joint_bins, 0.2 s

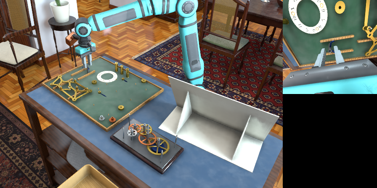R joints 44 10 96 0 74 49, 552 -481 66, 0 0 -100, 100 -6 0, 27. Base. Camera 1415 454 820, -66 -43 -61, -56 83 3

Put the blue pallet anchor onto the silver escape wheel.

128 128 128 128 128 128 8 128 128 128
